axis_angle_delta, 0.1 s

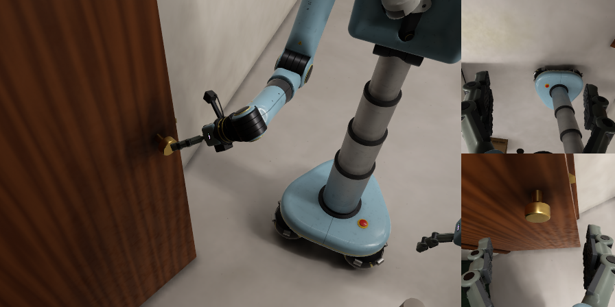R 526 -431 1050, -1 -75 -66, -89 31 -33, 104. L 615 241 1106, 0 0 -100, 0 -100 0, 104. Camera 1131 -18 1934, -55 -26 -79, -43 90 0

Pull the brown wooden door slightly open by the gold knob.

done
